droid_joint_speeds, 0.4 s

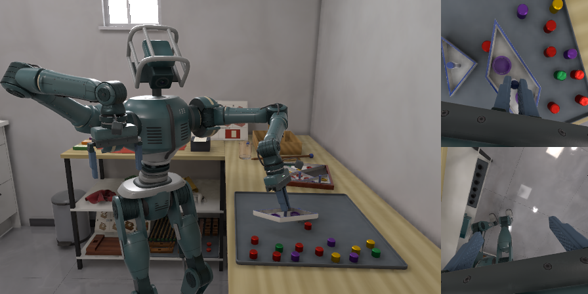R joints -21 129 34 112 -54 83 -142, 382 -291 291, 0 0 -100, 0 -100 0, 110. L joints 97 42 -107 98 -107 72 80, 546 219 103, 33 12 -94, 34 -94 0, 13. Torso joints 438. Base. Camera 1216 -552 583, -78 57 -26, 59 81 1

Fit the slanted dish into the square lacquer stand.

[0.00, 0.00, 0.00, 0.00, 0.00, 0.00, 0.00, 0.00, 0.09, 0.65, 0.00, 0.39, -0.06, 0.15, 0.10, 1.00, 0.002, 0.000, 0.000, 0.000]
